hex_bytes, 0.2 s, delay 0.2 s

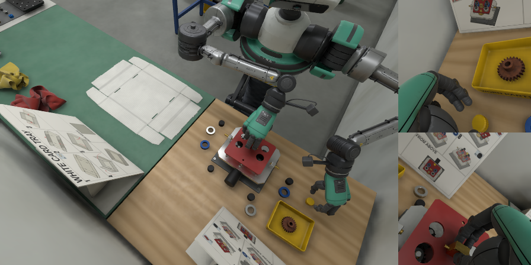R 207 622 309, -3 100 -4, -61 -5 -79, 9, tips 15 36 124, 24 60 125, 6 60 125, -10 43 56, -22 42 51. L 420 702 137, 0 100 1, -14 -1 99, 34, tips 14 -22 124, 24 -72 125, 6 -72 125, -10 -40 66, -22 -39 60. Base. Camera 766, 2 87 49, 100 -3 0

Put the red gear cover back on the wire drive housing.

8037F37FB800800800FFF8008008008008008008008008008008008008008008007FB7FC807800800800A3D800800800800800800800800800800800800800800800800800800
